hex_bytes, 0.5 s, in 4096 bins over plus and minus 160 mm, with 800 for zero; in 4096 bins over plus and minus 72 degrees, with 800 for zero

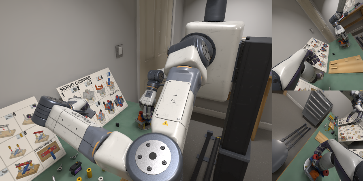R 65 510 838, -3 100 -1, -46 -2 -89, 15, tips 17 32 124, 24 62 125, 7 62 125, -10 43 56, -22 42 51. L -205 374 588, 3 92 40, -9 40 -91, 40, tips 15 -19 124, 21 -74 125, 4 -74 125, -12 -75 122, -28 -77 109. Base. Camera 596, 0 39 92, 100 1 0

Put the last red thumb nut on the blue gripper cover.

801801831800800800D127E673C83480B87681D80486B82480080080080080080080080080080080080095C800800800800800800800800800800800800800800800800800800
